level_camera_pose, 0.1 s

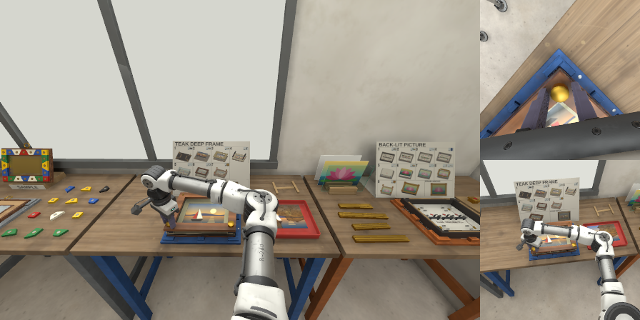R -284 559 453, 0 100 -1, -84 0 55, 35. Base. Camera 629, 0 51 86, 100 0 0
R429640363500600499416500555035 B500500500

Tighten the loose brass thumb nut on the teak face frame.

R429640363500600500400500508018
